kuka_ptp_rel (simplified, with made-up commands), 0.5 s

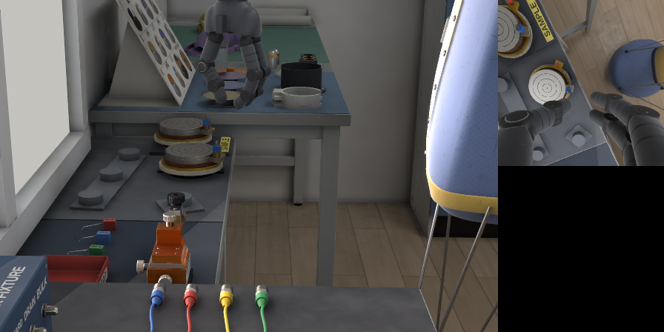R joints 124 36 -113 135 -70 18 25, 538 -131 167, 0 -1 -100, -95 31 0, 26, tips 0 -25 177, 15 23 178, -15 23 178. Torso joints 531. Camera 200 1361 512, 19 -93 -30, -98 -20 1

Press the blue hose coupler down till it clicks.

PTP_REL {A1 1.07, A2 0.05, A3 0.94, A4 1.12, A5 -0.07, A6 1.33, A7 1.35}
GRIP(30.2)
SET_thumb({thumb_x 0.0, thumb_y -1.1, thumb_z -0.3})
SET_index({index_x 0.0, index_y 1.5, index_z -0.6})
SET_middle({middle_x 0.0, middle_y 1.0, middle_z -0.3})
